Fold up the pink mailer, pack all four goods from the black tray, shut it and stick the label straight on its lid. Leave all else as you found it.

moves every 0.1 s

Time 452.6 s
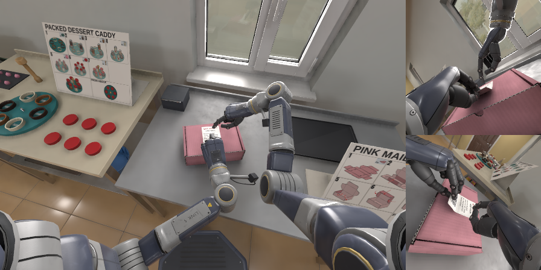C555 R526646362485599502402485515000t532578595i529609622m505540564r490538559l478538555e553619288 L511643342489567574514574435000t516460624i524450625m507448624r490457555l478458550e453635245 E500554

R494511500
R500509499
R501506498
R501496495
R501487490
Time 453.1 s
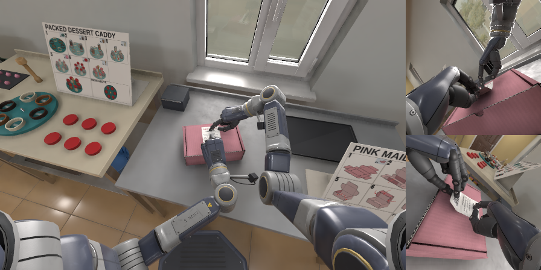C555 R525649362486599502402486514000t532578595i529610621m505540564r490538559l478538555e553620288 L511643342489567574514574435000t516460624i524450625m507448624r490457555l478458550e453635245 E500554

R501486483
R502492478
R501501484
R500508494
R500511498
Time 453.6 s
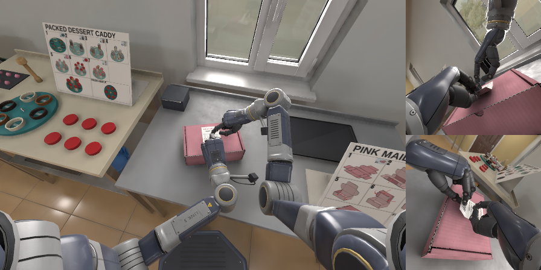C555 R525647355486599502402486514000t532578595i529610622m505540564r490538559l478538555e553624282 L511643342489567574514574435000t516460624i524450625m507448624r490457555l478458550e453635245 E500554

R500511498
R500510498
R500511498
hold
R499508498 Lt502487495i497508497m499506496
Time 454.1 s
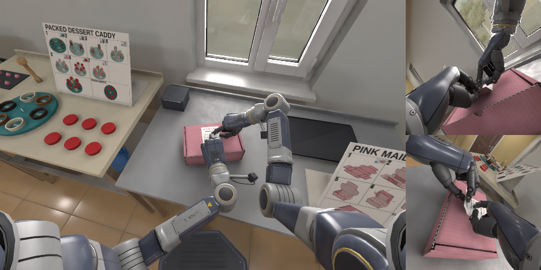C555 R526651355484599502402483514000t532578595i530613620m505540564r490538559l478538555e553625281 L510643342489567574514574435000t515461624i524450625m507449624r490457555l478458550e453635245 E500554

R498507498i499495502
Ri498494502
Ri498493503 Lt502491497i498506498m499505498
Lt501497499i500502499m500502499
L500497499t500501500i500499500m500499500
